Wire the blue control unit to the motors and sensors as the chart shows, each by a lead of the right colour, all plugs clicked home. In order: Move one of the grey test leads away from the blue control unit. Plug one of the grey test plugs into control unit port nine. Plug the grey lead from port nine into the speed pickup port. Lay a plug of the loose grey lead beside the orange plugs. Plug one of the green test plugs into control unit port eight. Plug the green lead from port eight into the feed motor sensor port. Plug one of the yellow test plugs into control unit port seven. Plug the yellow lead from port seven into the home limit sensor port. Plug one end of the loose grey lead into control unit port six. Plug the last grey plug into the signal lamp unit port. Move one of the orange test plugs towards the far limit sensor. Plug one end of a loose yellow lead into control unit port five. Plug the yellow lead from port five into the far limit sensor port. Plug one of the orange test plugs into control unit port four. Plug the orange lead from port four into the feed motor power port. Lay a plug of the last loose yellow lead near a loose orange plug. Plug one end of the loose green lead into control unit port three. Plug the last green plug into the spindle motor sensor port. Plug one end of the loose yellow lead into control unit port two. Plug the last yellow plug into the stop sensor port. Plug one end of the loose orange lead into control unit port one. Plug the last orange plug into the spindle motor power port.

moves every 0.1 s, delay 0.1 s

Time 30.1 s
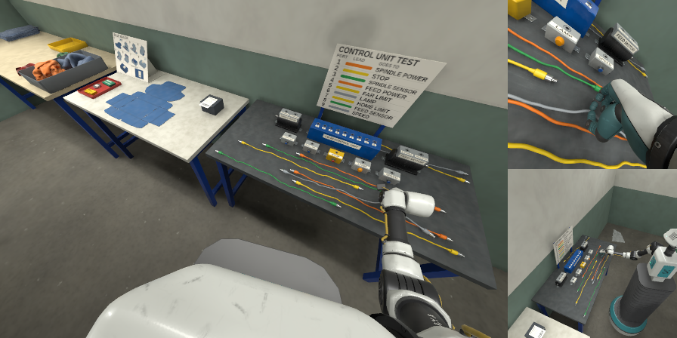C555 R648677329500600500565500576000t517535607i519550608m506545564r490542557l478541552e586618246 E515554

R500498500
hold
hold
hold
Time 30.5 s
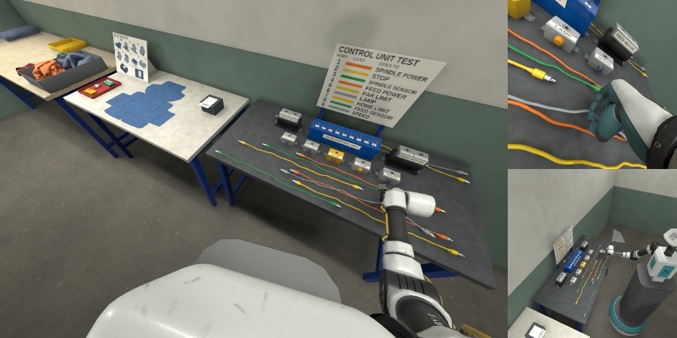C555 R649677329500600500565500576000t517535607i519550608m506545564r490542557l478541552e586618246 E515554

Ri501496497
Rt500500499i500503499m500499503r500499502l501499502
Rt500493501i499513500m500498505r500499506l500499503
Rt500490501i498517500m500499508l501498506
Ri498514500l500499505
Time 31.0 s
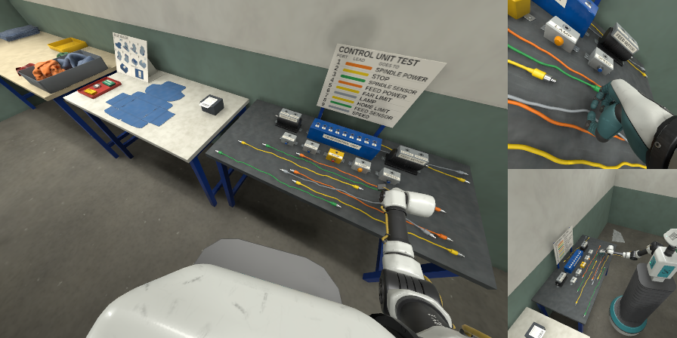C555 R649677329500600500565500576004t517532607i519558608m506543568r490541561l479540555e586618246 E515554

Rm500501505r500500502l500499504
Rt500498499r500500502
hold
R499496499r500500502
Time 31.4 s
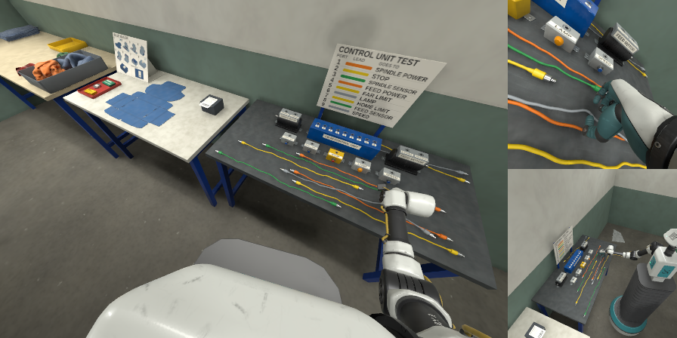C555 R649677329500600500565500576016t517525606i517569608m506544574r490541565l478539560e586618246 E515554

R499489499
R499482499
R499477500
R499476500
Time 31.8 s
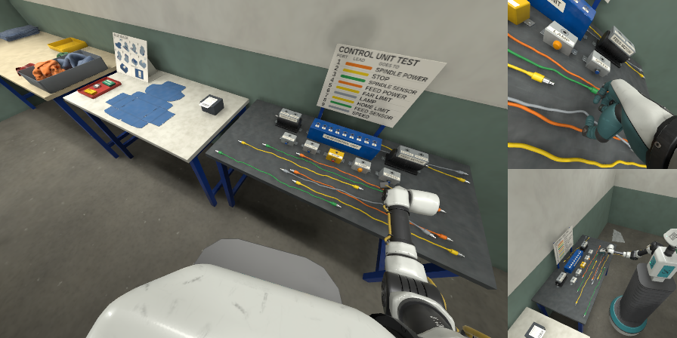C555 R649673329500600500565500576016t517525606i517569608m506544575r490541566l478539560e586618245 E515554

R499477500
R499482499
hold
R499496500
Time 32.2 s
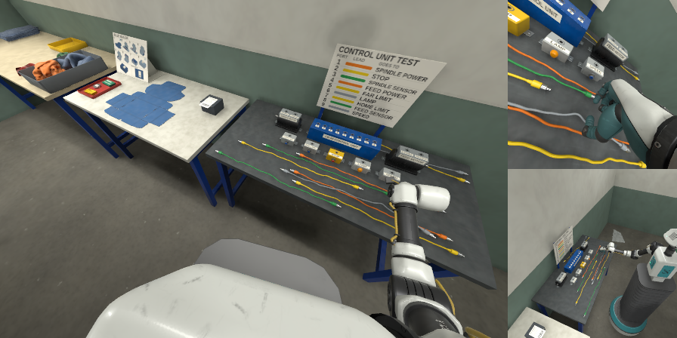C555 R649665329500600500565500576016t517525606i517569608m506544575r490541566l479539560e589617243 E515554

hold
hold
hold
R496498494500496501500t500502500i500498500
R493498487499491502500m500500499r500500499l500500499
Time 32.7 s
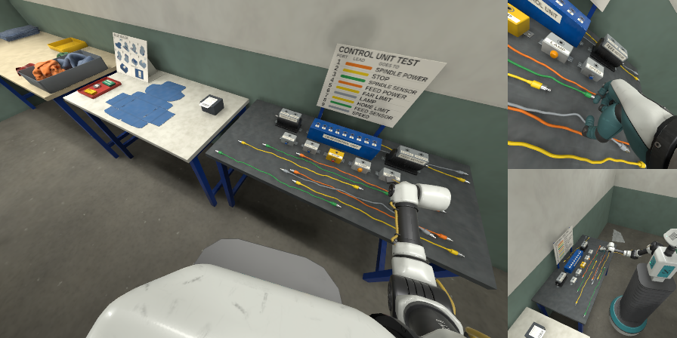C555 R649665329500600500564500577016t517525606i517569608m506544575r490541566l479539560e589617242 E515554

R491498481498486502500t499500500i500500501m500500499r500499500l501500500
R490498478498483503500t500502499i500498499r500500499l500500499
R489498476498482503500t500501500i500499500m500500501r500500501l500500501
R488497477498482504500t500500501
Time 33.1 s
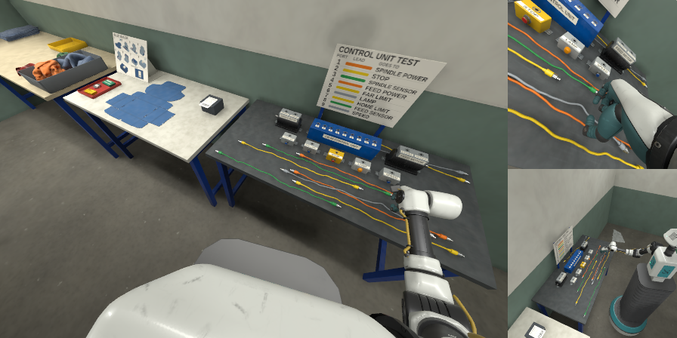C555 R645665321497600497547504588013t517527606i517567607m506544574r490540565l479539559e595615231 E515554

R487497477497482504500t500499501
R488498477497482504500i500501500
R488498476498482504500l500500499
R488498477498482504500
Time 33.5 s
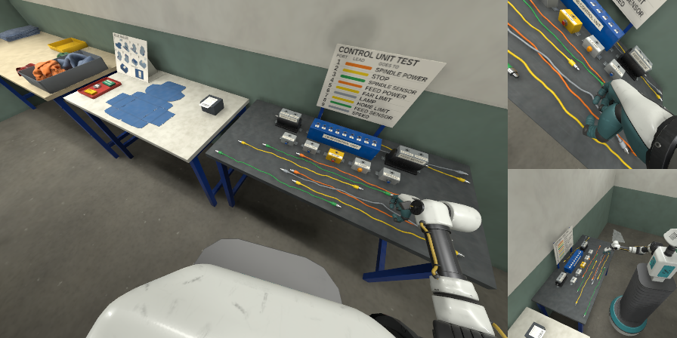C555 R640664311493599492521510597014t517527607i517567608m506544575r490540566l478539560e602609220 E515554

R488498477498482504500
R488498477497482504500
R488498477497482504500
R488498477498482504500
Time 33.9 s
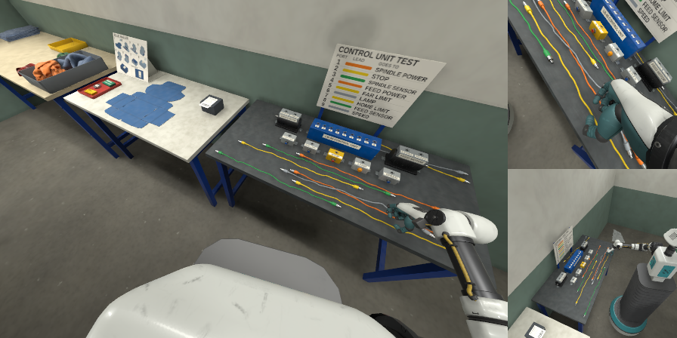C555 R635664303491599487498513599014t517527607i517567608m506544575r490540566l478539559e606603214 E515554

R488498477498482504500
R488498478497482504500
R488498477497482504500
R488498477497482504500
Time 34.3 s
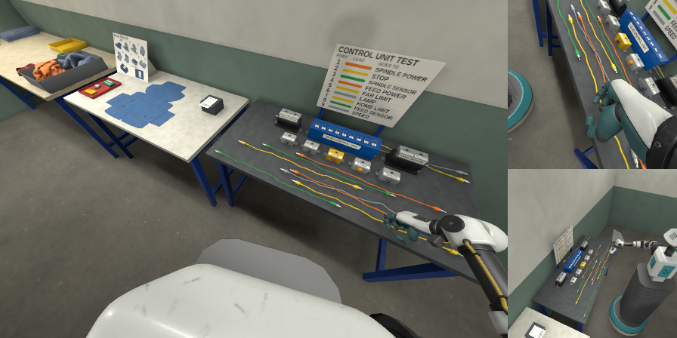C555 R630664292490598480468515593014t517527607i517567608m506544575r490540566l478539559e612595208 E515554

R488498477497482503500
R487498477497482503500
R487498478497482504500
R488498478497482504500
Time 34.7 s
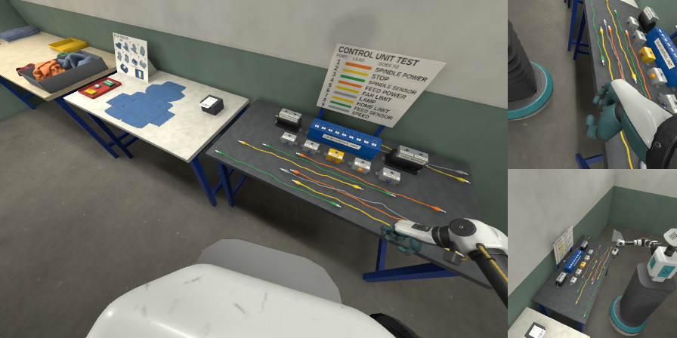C555 R625664281492596474444517581014t517527607i517567608m506544575r490540566l478539559e614590206 E515554

R488499477497482504500
R488499477497482504500
R487498477498482504500
R487498477498482503500
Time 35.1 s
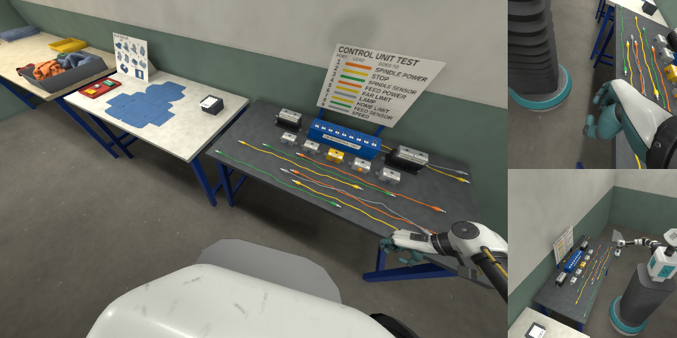C555 R620664273494595469425516565014t517527607i517567608m506544575r490540566l478539559e614589205 E515554

R487498477497482503500
R487498477497483504500
R487498477497483504500
R488498477497482503500
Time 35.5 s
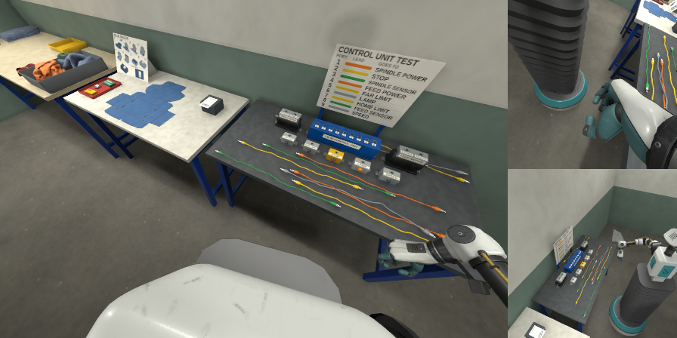C555 R615664261498594465409513540014t517527607i517567608m506544575r490540566l478539559e615586202 E515554

R488498478497482503500
R487499477497482504500
R487499477497482504500
R488498478497483503500
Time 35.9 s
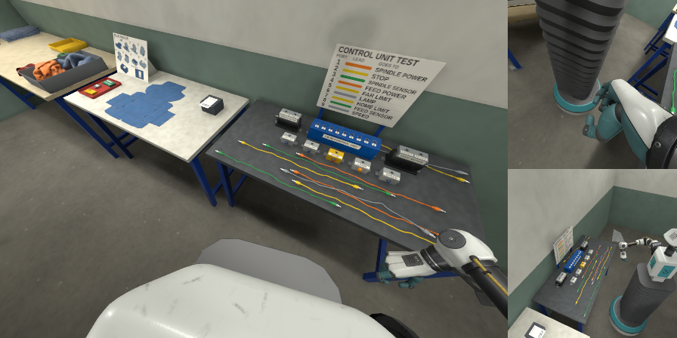C555 R610664253502592462402509517014t517527607i517567608m506544575r490540566l478539559e614587200 E515554

R489498481498485503500
R491498485498488502500
R495499492499493501500
hold
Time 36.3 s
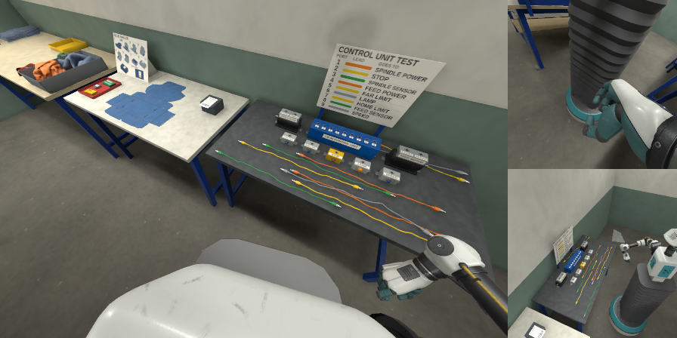C555 R606663244508591460400505493014t517527607i517567608m506544575r490540566l478539559e613587198 E515554

R499499500
hold
R499498501
B500497502
B500492507
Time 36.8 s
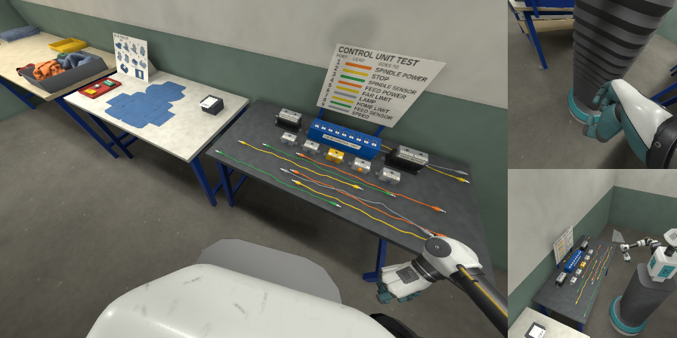C555 R606664243508591460400505492014t517527607i517567608m506544575r490540566l478539559e613587197 E515554

B501486512
B502479517
B502474522
B503469526
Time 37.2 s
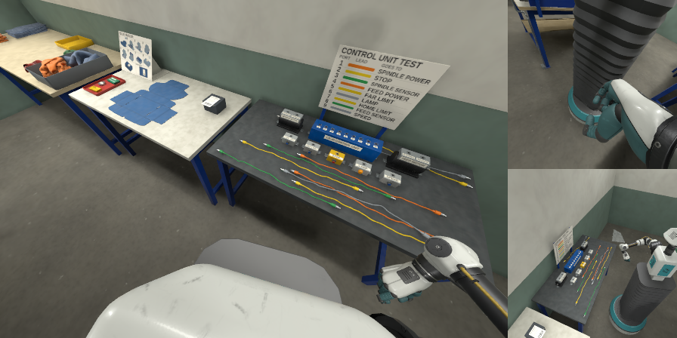C555 R607663243508591460400505492014t517527607i517567608m506544575r490540566l478539559e614587197 E515554

B503464530
B504460533
B504457536
B505454539
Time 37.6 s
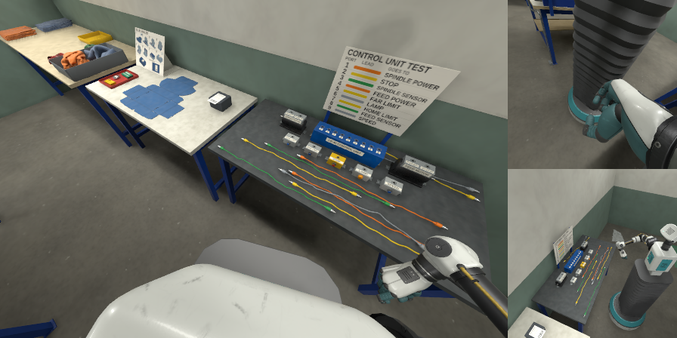C555 R606664244508591460400505492014t517527607i517567608m506544575r490540566l478539559e616587199 E515554

B505452541
B505451542
B505449543
B506449542
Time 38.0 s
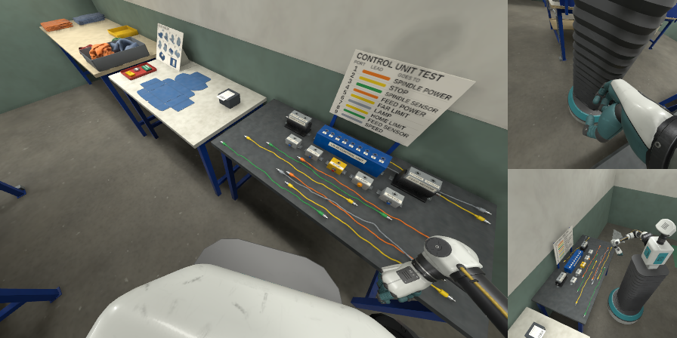C555 R606663244508591460400505492014t517527607i517567608m506544575r490540566l478539559e616587199 E515554

B506450542
B505451541
B505453540
B504457537
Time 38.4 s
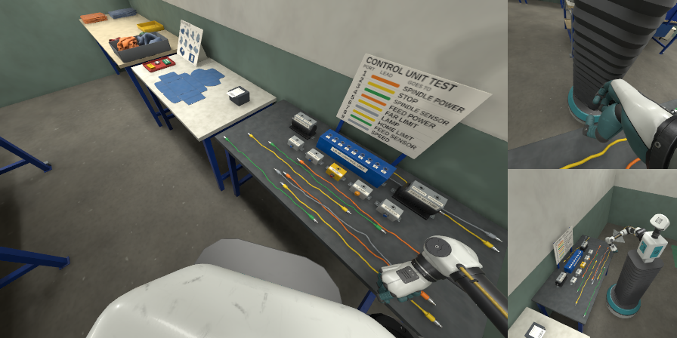C555 R606664244508591460400505492014t517527607i517567608m506544575r490540566l478539559e615587199 E515554

B504460534
B503464530
B503468526
B502473523
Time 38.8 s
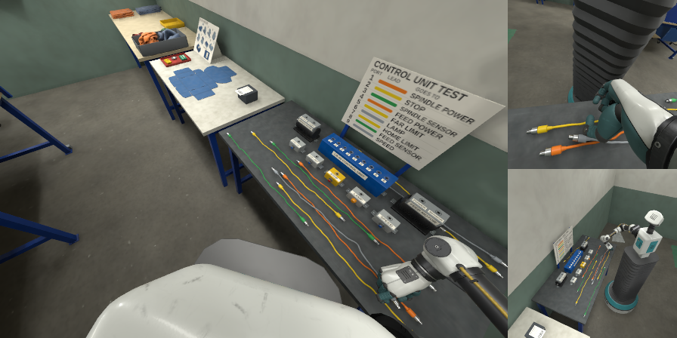C555 R605664244508591460400505492014t517527607i517567608m506544575r490540566l478539559e612587198 E515554

B502479518
B501484514
B501490508
hold
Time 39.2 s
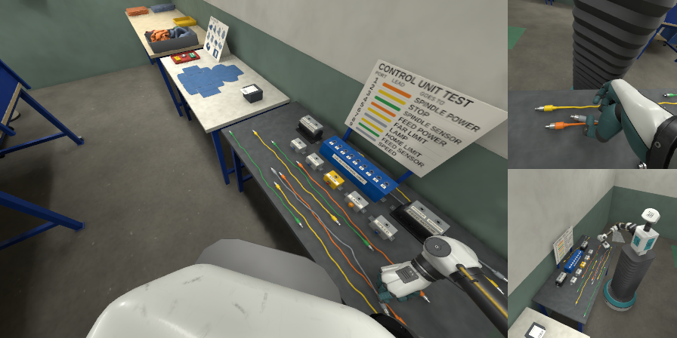C555 R605664244508591460400505492014t517527607i517567608m506544575r490540566l478539559e612587198 E515554

hold
hold
R499510499
R501522497
